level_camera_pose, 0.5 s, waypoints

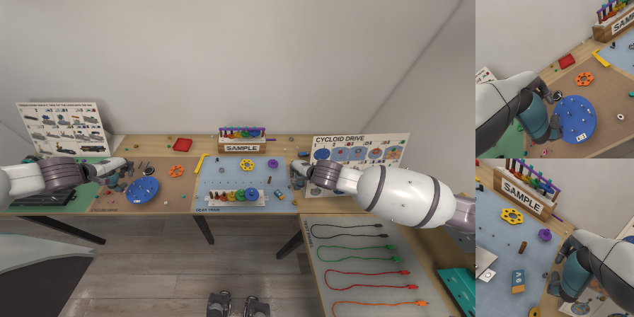R 265 647 405, -1 100 0, 0 0 100, 10, tips 24 37 133, 26 80 135, 9 54 93. L -469 580 363, -1 100 1, -1 1 -100, 16, tips 24 -33 134, 26 -84 135, 8 -54 93. Base. Head 9 50. Camera 711, 0 76 64, 100 0 0
R566662351499600500500500600010t500500500i500500500m500500500 L383645341499600501499501400016t500500500i500500500m500500500 B500500500 E500500

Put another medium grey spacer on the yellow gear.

R566662351500600500500500600010i499500500 L355649334499600500500500400016t500501500
